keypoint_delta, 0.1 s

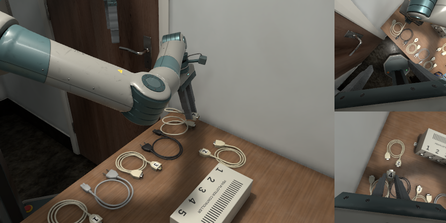R 86 628 897, 25 96 -12, -42 0 -91, 30. L -184 362 997, 0 100 0, 26 0 -96, 128. Camera 763, 0 57 82, 100 0 0

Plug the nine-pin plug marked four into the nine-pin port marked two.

R500489497495500486503500508 L500500500500500500500500500
